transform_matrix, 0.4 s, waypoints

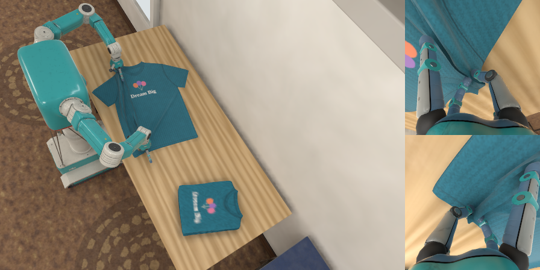R 314 -468 14, 1 0 -100, 100 0 1, 5, tips 0 -4 123, 96 0 109, 0 15 123, -96 0 108. L 400 123 49, 0 -1 -100, -100 0 0, 2, tips 0 6 123, 84 0 118, 0 -10 122, -75 0 121. Base. Camera 9 -1159 1691, 36 32 -88, 85 -50 16
right matrix: -0.003 1.000 0.007 0.314 1.000 0.003 0.001 -0.468 0.001 0.007 -1.000 0.014; gripper: 0.005; thumb: 0.000 -0.004 0.123; index: 0.096 0.000 0.109; middle: 0.000 0.015 0.123; ring: -0.096 0.000 0.108
left matrix: 0.003 -1.000 0.005 0.400 -1.000 -0.003 -0.011 0.123 0.011 -0.005 -1.000 0.049; gripper: 0.002; thumb: 0.000 0.006 0.123; index: 0.084 0.000 0.118; middle: 0.000 -0.010 0.122; ring: -0.075 0.000 0.121
base: 0.000 0.000 0.000

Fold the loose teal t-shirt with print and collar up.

right matrix: -0.001 1.000 0.000 0.313 1.000 0.001 0.002 -0.468 0.002 0.000 -1.000 0.009; gripper: 0.000; thumb: 0.000 0.022 0.101; index: 0.091 0.000 0.113; middle: 0.000 -0.022 0.093; ring: -0.091 0.000 0.113
left matrix: 0.003 -1.000 0.004 0.400 -1.000 -0.003 -0.010 0.122 0.010 -0.004 -1.000 0.049; gripper: 0.000; thumb: 0.000 -0.011 0.112; index: 0.085 0.000 0.118; middle: 0.000 0.014 0.107; ring: -0.075 0.000 0.122
